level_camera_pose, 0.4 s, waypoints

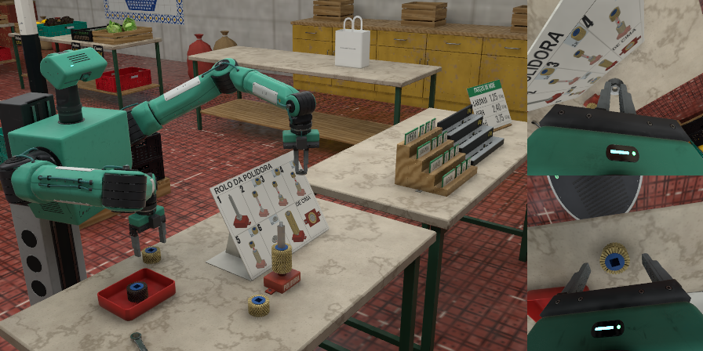R -386 868 1632, 0 100 0, 60 -1 80, 98. L 99 652 1720, 0 100 0, 100 0 0, 16. Base. Camera 919, -1 36 93, 100 3 0
R404717658500600500560499580098 L525663680500600500600500500016 B500500500

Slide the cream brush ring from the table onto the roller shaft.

R404725657501600500560499580098 L525663680500600500600500500000
